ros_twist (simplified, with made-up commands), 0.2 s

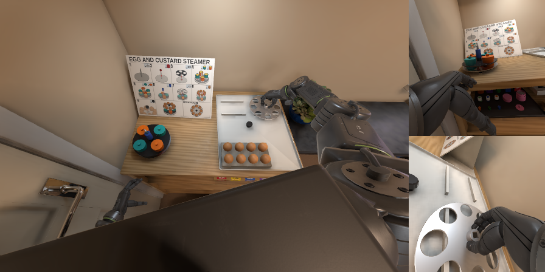R 554 -505 37, -1 0 -100, 82 57 -1, 24, tips 13 21 105, 20 58 105, 5 57 106, -9 34 55, -18 33 50. L 265 216 8, 27 -57 -78, -96 -9 -27, 81, tips 13 10 103, 18 -89 104, 3 -90 105, -11 -90 102, -24 -88 86. Base. Head -15 60. Camera 116 -18 631, 48 -13 -87, -26 -97 0

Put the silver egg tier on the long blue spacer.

right_twist: {linear: {x: -0.001, y: -0.001, z: -0.002}, angular: {x: 0.00, y: 0.00, z: 0.00}}
right_gripper: {position: 0.007}
right_thumb: {thumb_x: 0.005, thumb_y: 0.045, thumb_z: -0.013}
right_index: {index_x: 0.000, index_y: -0.012, index_z: 0.000}
right_middle: {middle_x: 0.000, middle_y: -0.019, middle_z: -0.008}
right_ring: {ring_x: 0.000, ring_y: -0.001, ring_z: -0.005}
right_little: {little_x: -0.002, little_y: 0.000, little_z: -0.005}
left_twist: {linear: {x: 0.000, y: 0.000, z: 0.000}, angular: {x: 0.00, y: 0.00, z: 0.00}}
left_gripper: {position: 0.081}
left_thumb: {thumb_x: 0.000, thumb_y: 0.000, thumb_z: 0.000}
left_index: {index_x: 0.000, index_y: 0.000, index_z: 0.000}
left_middle: {middle_x: 0.000, middle_y: 0.000, middle_z: 0.000}
left_ring: {ring_x: 0.000, ring_y: 0.000, ring_z: 0.000}
left_little: {little_x: 0.000, little_y: 0.000, little_z: 0.000}
cmd_vel: {linear: {x: 0.000, y: 0.000}, angular: {z: 0.00}}
head: {pan: 0.00, tilt: 0.00}
